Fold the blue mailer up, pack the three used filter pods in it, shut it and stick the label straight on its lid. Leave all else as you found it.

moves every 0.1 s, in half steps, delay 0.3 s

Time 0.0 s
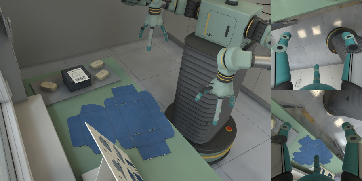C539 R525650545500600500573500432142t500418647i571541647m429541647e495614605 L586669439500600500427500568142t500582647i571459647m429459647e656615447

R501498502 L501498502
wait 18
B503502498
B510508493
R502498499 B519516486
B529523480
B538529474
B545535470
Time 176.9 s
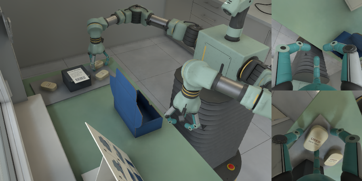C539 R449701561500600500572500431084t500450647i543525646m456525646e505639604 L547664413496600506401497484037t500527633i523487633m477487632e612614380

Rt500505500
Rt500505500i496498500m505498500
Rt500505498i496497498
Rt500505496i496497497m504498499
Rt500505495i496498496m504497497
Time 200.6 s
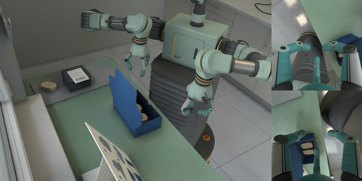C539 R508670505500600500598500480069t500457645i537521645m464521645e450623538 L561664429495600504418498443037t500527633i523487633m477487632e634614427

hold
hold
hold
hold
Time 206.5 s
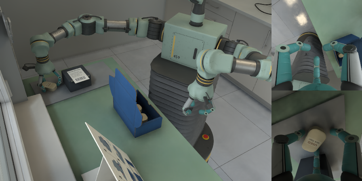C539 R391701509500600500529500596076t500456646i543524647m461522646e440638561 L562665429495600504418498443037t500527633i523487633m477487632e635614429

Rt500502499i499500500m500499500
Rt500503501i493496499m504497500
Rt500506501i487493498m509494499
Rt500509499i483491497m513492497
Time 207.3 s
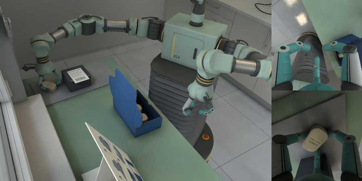C539 R392701509500600500528500596058t500463641i534520645m469519640e440638561 L562665429495600504418498443037t500527633i523487633m477487632e635614429

Rm509491495
hold
hold
hold
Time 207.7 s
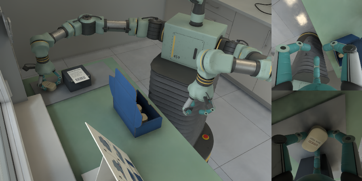C539 R392701509500600500529500596058t500463640i534520646m470519640e440638561 L562665429495600504418498443037t500527633i523487633m477487632e635614429

R503494501
R503482501
R503462501
R503422501i493495498m508490497
R507386501
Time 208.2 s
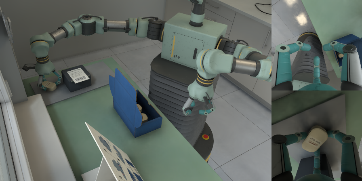C539 R392701509500600500528500596058t500463640i533520646m470519639e440638561 L562665429495600504418498443037t500527633i523487633m477487632e635614429

R528368501500502500500
R552370504500506500500
R589404505500508500500
R616444509502512499500
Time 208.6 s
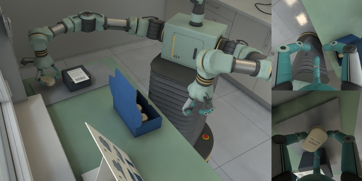C539 R391693509500600500528500596058t500463640i533519646m469518639e440634561 L562665429495600504418498443037t500527633i523487633m477487632e635614429

R641474509502514499500
R657488510502516499500
R668492511500516500500
R676494511500516500500
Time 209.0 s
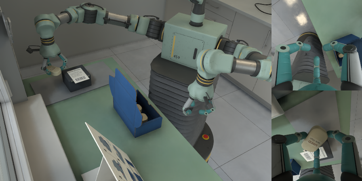C539 R402676509500600500532500595058t500463640i533519646m469518640e441626568 L562664429495600504418498443037t500527633i523487633m477487632e635614429

R678494512499516498500
R678496512501518497500e500502513
R678496512501518497500
R678496512501518497500
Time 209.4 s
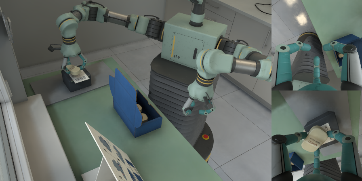C539 R430675511499600500541501591058t500463640i533519646m469518640e441627579 L562665429495600504418498443037t500527633i523487633m477487632e635614429

R678496508501518497500
R678496503501518497500
R670496483501522497500
R661496453501526497500i494494497
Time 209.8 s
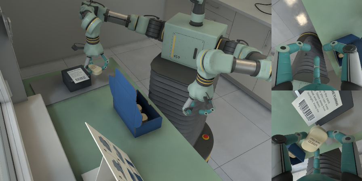C539 R457675512499600500549501587058t500463640i533519646m469518640e441627581 L562664429495600504418498443037t500527633i523487633m477487632e635614429

R642498418501532497500
R623500385499534498500e534482321
R604504368499536498500
R591508359499536498500
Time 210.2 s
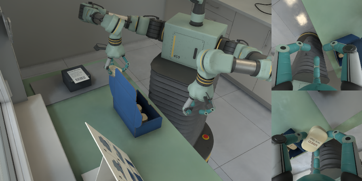C539 R482674509499600500559501581058t500463640i533519645m469518640e441625568 L562664429495600504418498443037t500527633i523487633m477487632e635614429

R585516360499536498500
R579524363499536498500
R577530367497536499500
R574534370497534499500
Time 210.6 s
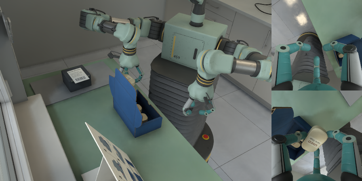C539 R498675489500600501573500568058t500463640i533519645m469518640e447622541 L562665429495600504418498443037t500527633i523487633m477487632e635614429

R560528396498528501500
R540518434
hold
hold
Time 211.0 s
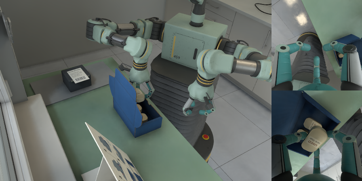C539 R510680467500600501585500553058t500463640i533519645m469518640e458625519 L562665429495600504418498443037t500527633i523487633m477487632e635614429

Rt500509497i495495499m508490496
hold
hold
hold
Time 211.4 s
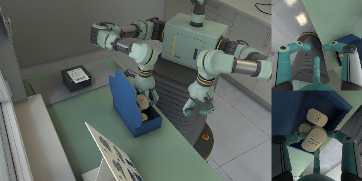C539 R513682461500600501588500548058t500463640i533519645m469518640e464626511 L562665429495600504418498443037t500527633i523487633m477487632e635614429

R499498503
R496498502
hold
R496498502
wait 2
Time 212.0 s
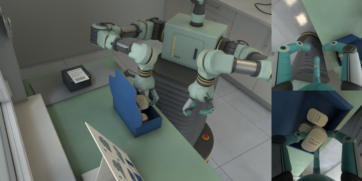C539 R513682461500600500588500548058t500463640i533519645m469517639e464626511 L562665429495600504418498443037t500527633i523487633m477487632e635614429

R499502503
R496522502500498500500
R492544502
R492562502499496498500
R494568501
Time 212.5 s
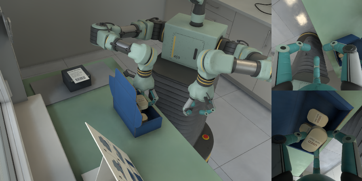C539 R513682461500600500588500548058t500463640i533519645m469517639e464627511 L562665429495600504418498443037t500527633i523487633m477487632e635614429

R496560502
R499546503
R502528504
hold
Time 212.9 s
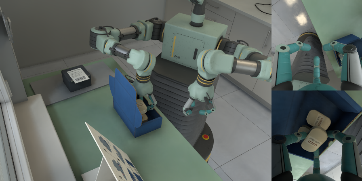C539 R511690461500600500587500549058t500463640i533519645m468517639e462632511 L562665429495600504418498443037t500527633i523487633m477487632e635614429

hold
hold
hold
Rt500507498i497496499m507493498 L509492500500506500500
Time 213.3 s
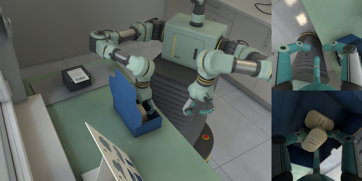C539 R511696461500600500587500550058t500463640i533519645m468517639e462636511 L562665429495600504418498443037t500527633i523487633m477487632e635614429

Rt500502499i499499499m502498499 L518488495501512502500
Rt500499501i501500501m499500501 L525482491500516504500
R501494502t500498503i502501502m498501503 L528482490500520504500
R501478502t500497505i503502502m497501505 L531480490500520504500
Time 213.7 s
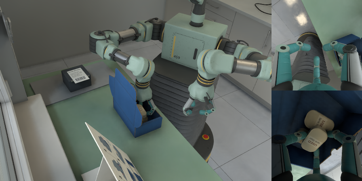C539 R512697461501600500587500550059t500462640i533519645m468517640e462637511 L562664429495600504417498444037t500527633i523487633m477487632e635614429

R501454502m498501504 L531482490502520504500
R506420506500498500500t500498503i500501500m497502504 L531480490502520504500
R513392511498490501500t500498502i501500500 L529480491499520503500
R517382520496468497500i501501500m498502502 L528480490499520503500
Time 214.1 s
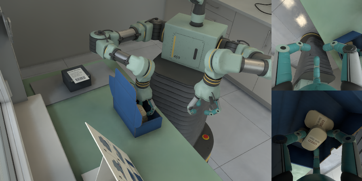C539 R512695461501600500587500550065t500459644i536520647m465519643e462636511 L567662427493600505412496452037t500527633i523487633m477487632e640614430

R519384528494442497500i502501500 L528480490499520503500
R519396535492422493500m499501500 L530480489500520504500
R519406535490410494500 L528480490500520504500
R518414538487406493500 L529482491500520504500
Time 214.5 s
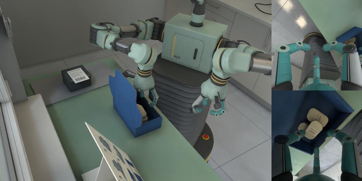C539 R513682462500600499584500554069t500457646i536521647m463521646e463627512 L571660425492599506408495461037t500527633i523487633m477487632e644613431

R517416536486404496500 L529482491500520504500
R518418538486404496500 L529480491500520504500
R517422536485408497500 L527480490500520504500
R512442527489434497500 L521486493
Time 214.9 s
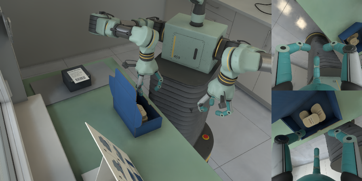C539 R517666468505600495548502588071t500456646i538522647m462522647e462617517 L576657423490599508404493472037t500527633i523487633m477487632e649613432

R507464517493460499500
R502486508497484499500
hold
hold
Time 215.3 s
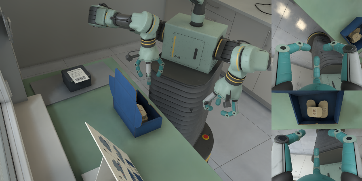C539 R519656472510599491508508599071t500456646i538522647m462522647e461610523 L580655422489599509402491481037t500527633i523487633m477487632e653613434

hold
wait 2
L499496503
L497496504
hold
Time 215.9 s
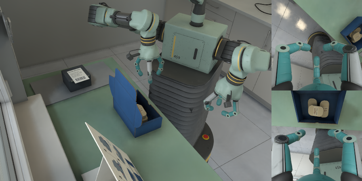C539 R519654473511599491501509600071t500456646i538522647m462522647e461609523 L580654421489599509402490482037t500527633i523487633m477487632e653613434

hold
B500500496
B501499484
B503499466
B505499450
R496498502 B506498439
B506497433
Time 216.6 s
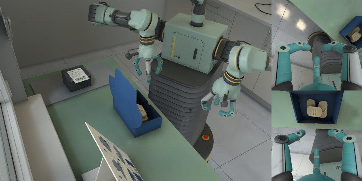C539 R517654474510599491504509600071t500456646i538522647m462522647e461609525 L576654421489599509402490485037t500527633i523487633m477487632e651612433

B506497433
B506498438
B505498448
B503499463
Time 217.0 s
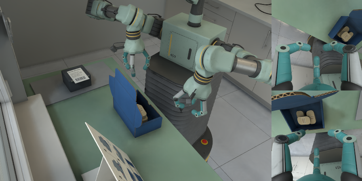C539 R502654485509599489522509597071t500456646i538522647m462522647e456610544 L550654423491599511400491503037t500527633i523487633m477487632e628612421

B501500481
hold
hold
hold
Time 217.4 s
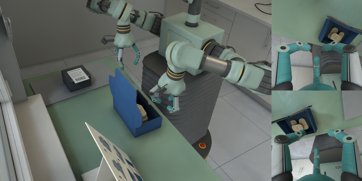C539 R492654496507599488535509593071t500456646i538522647m462522647e455609562 L532654427493599512402491516037t500527633i523487633m477487632e606612415

hold
hold
hold
hold
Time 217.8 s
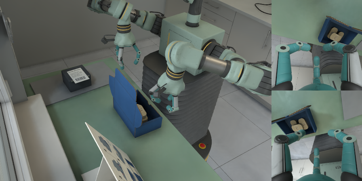C539 R493654496507599488535509593071t500456646i538522647m462522647e455609563 L532654427492599512402490516037t500527633i523487633m477487632e605612414

R461498473499484503500t500505494i495497493m505497493 L452496487498516501500t500501500m499500500
R422500446497468504500t500509491i490494486m511494486 L404498472497534504500
R394504420497450506500t500511487 L365502463496554505500
R393508417495442507500t500511491i492495492m509495492 L360508466495562507500
R424508438495452507500t500508498i496498500m504498500 L398506479495550507500
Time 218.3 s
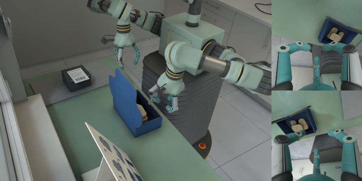C539 R492654496507599488535509593071t500456646i537522647m462522646e455609563 L532654427492599512402490517037t500527633i523487633m477487632e604612414

Rt500495504i499499499m501499499 L445502491
R487498489t500498500i498499499m501499499
Rt500501499i491495495m509495495
Rt500512495i483490490m517491490
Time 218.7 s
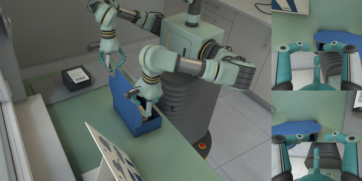C539 R476655483508599488507511599042t500471634i525515633m475514633e457609558 L511655421494599513411489545038t500527633i523487633m476487633e584610417

Rt500503498i501501501m499501501
Rt500500498i506504503
L501498502
Rt500499500
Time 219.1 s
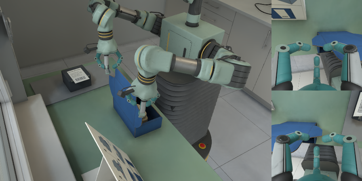C539 R474655481507599488501512599036t500470635i521512631m479512631e457609557 L509655421493599512414488550038t500527633i523487633m476487633e582610418

Rt500498500i503502500m497501500
Ri502501500m498501500
hold
hold
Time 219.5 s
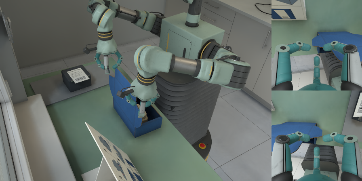C539 R474655481507599488501512599037t500473632i523513632m477514632e457609557 L508655421493599512414488550038t500527633i523487633m476487633e582610418

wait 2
R502516499499500503500 L498516505498500501500
R503534496497498504500 L497534508497500504500
R502552495498498505500 L497550506496500505500
R500558496 L497558506
R501560497499500503500 L497558504
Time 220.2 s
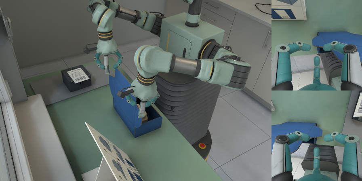C539 R474656481507599487501512599042t500471632i525514632m475515633e457609557 L508656421493599512414488550038t500527633i523487633m476487633e582610418

R500556500 L497556504
R501542502 L499540503
hold
L502508504
